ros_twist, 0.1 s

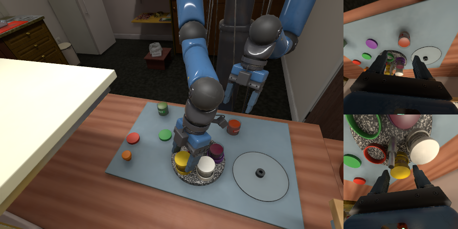R 672 -80 89, 25 -22 -94, 65 76 0, 64. L 460 53 144, 31 -14 -94, 39 92 0, 68. Base. Camera 920 16 553, -64 -29 -72, -31 94 -10

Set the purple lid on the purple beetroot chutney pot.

right_twist: {linear: {x: -0.008, y: -0.017, z: 0.084}, angular: {x: 0.00, y: 0.00, z: 0.00}}
right_gripper: {position: 0.064}
left_twist: {linear: {x: 0.000, y: 0.000, z: 0.000}, angular: {x: 0.00, y: 0.00, z: 0.00}}
left_gripper: {position: 0.068}
cmd_vel: {linear: {x: 0.000, y: 0.000}, angular: {z: 0.00}}
